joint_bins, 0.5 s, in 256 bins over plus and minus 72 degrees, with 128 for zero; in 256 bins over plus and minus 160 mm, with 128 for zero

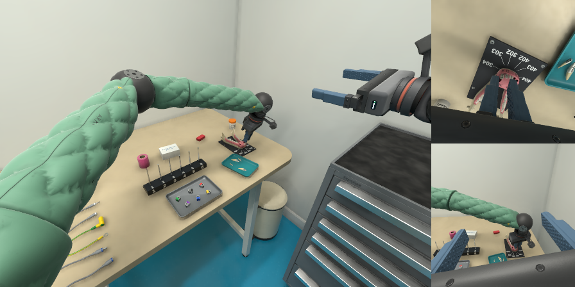R joints 124 71 -110 138 29 -21 -116, 651 -165 1234, 71 70 -7, 70 -68 22, 110. L joints 98 15 -112 71 -91 79 -62, 966 29 866, 16 23 -96, -88 47 -3, 14. Torso joints 585. Camera 151 14 1364, 82 17 -55, 20 -98 -1

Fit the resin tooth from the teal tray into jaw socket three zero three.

128 128 128 128 128 128 128 255 138 136 123 159 99 115 160 93 128
